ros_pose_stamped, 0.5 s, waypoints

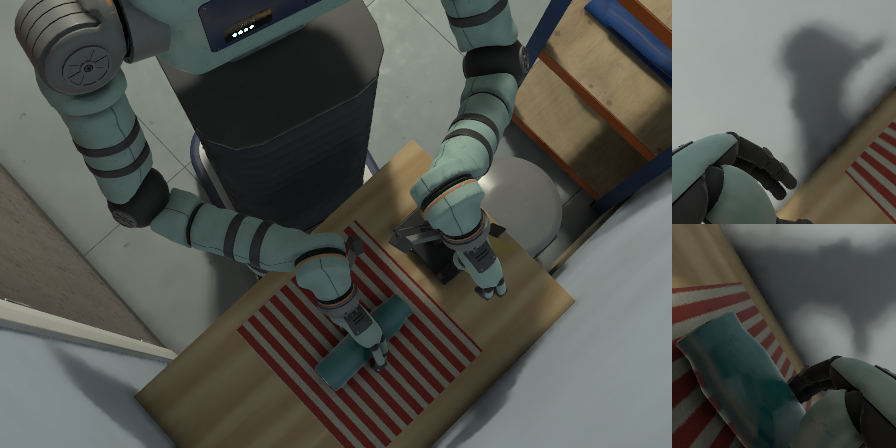R 480 -83 27, 19 -18 -97, 96 25 14, 64, tips 13 1 104, 18 78 105, 3 78 105. L 479 92 182, 0 0 -100, -97 -26 0, 28, tips 12 -19 104, 18 -59 105, 4 -60 105. Base. Camera 533 -165 1335, -18 10 -98, 48 88 0
right_pose: {position: {x: 0.4802, y: -0.0834, z: 0.0273}, orientation: {x: 0.610, y: 0.781, z: -0.013, w: 0.131}}
right_gripper: {position: 0.0644}
right_thumb: {thumb_x: 0.0126, thumb_y: 0.0009, thumb_z: 0.1043}
right_index: {index_x: 0.0179, index_y: 0.0776, index_z: 0.1053}
right_middle: {middle_x: 0.0031, middle_y: 0.0782, middle_z: 0.1054}
left_pose: {position: {x: 0.4794, y: 0.0916, z: 0.1820}, orientation: {x: -0.793, y: 0.609, z: 0.002, w: 0.001}}
left_gripper: {position: 0.0278}
left_thumb: {thumb_x: 0.0122, thumb_y: -0.0190, thumb_z: 0.1042}
left_index: {index_x: 0.0177, index_y: -0.0592, index_z: 0.1053}
left_middle: {middle_x: 0.0035, middle_y: -0.0596, middle_z: 0.1050}
base: {forward: 0.0000, left: 0.0000, turn_left: 0.000}

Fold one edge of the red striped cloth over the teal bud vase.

right_pose: {position: {x: 0.5021, y: -0.0921, z: 0.0764}, orientation: {x: 0.605, y: 0.789, z: -0.013, w: 0.107}}
right_gripper: {position: 0.0428}
right_thumb: {thumb_x: 0.0126, thumb_y: 0.0137, thumb_z: 0.1043}
right_index: {index_x: 0.0180, index_y: 0.0658, index_z: 0.1054}
right_middle: {middle_x: 0.0031, middle_y: 0.0668, middle_z: 0.1054}
left_pose: {position: {x: 0.5308, y: 0.0638, z: 0.1536}, orientation: {x: -0.779, y: 0.628, z: 0.006, w: -0.005}}
left_gripper: {position: 0.0280}
left_thumb: {thumb_x: 0.0123, thumb_y: -0.0188, thumb_z: 0.1042}
left_index: {index_x: 0.0177, index_y: -0.0594, index_z: 0.1054}
left_middle: {middle_x: 0.0036, middle_y: -0.0600, middle_z: 0.1050}
base: {forward: 0.0000, left: -0.0001, turn_left: 0.000}
